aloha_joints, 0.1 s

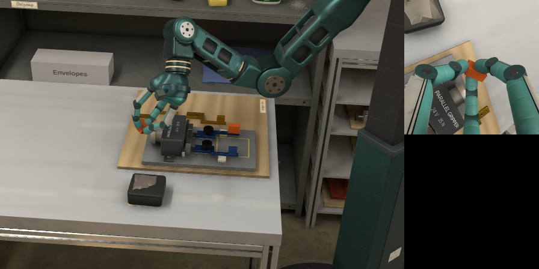R joints -60 30 96 40 -113 67, 275 493 1020, 21 50 -84, 97 -1 24, 11, tips 0 -14 152, 12 7 152, -12 7 152. Torso joints 745. Base. Camera -881 1231 1925, 65 -51 -56, -60 -80 3
[-1.052, 0.532, 1.678, 0.700, -1.971, 1.172, 0.07, 0.000, -0.014, 0.152, 0.012, 0.007, 0.152, -0.012, 0.007, 0.152, 0.745, 0.000, 0.000, 0.000]

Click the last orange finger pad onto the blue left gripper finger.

[-1.074, 0.381, 1.887, 0.562, -1.979, 0.793, 0.00, 0.000, 0.000, 0.145, -0.006, -0.003, 0.141, 0.005, -0.003, 0.140, 0.745, 0.000, 0.000, 0.000]
